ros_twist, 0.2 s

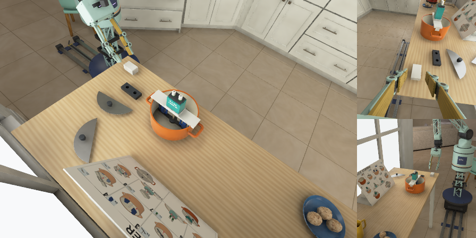R 599 -305 940, 62 1 -78, 0 -100 -1, 66. Base. Camera 1190 -725 1539, -23 45 -86, 78 61 12

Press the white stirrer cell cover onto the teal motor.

twist: {linear: {x: 0.000, y: 0.000, z: 0.000}, angular: {x: 0.00, y: 0.00, z: 0.00}}
gripper: {position: 0.066}
cmd_vel: {linear: {x: 0.000, y: 0.000}, angular: {z: 0.00}}
